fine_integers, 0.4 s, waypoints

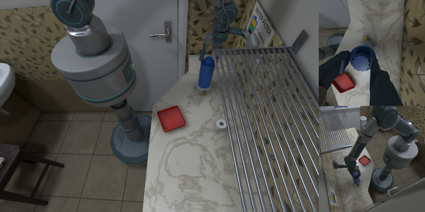R 593 75 218, 1 1 -100, 95 -33 0, 55. Camera 436 -597 798, -14 55 -83, 99 10 -10
59264,7454,21824,-25561,-18232,-133,5507

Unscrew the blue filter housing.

58566,6948,21851,-28068,-14089,-13,1507
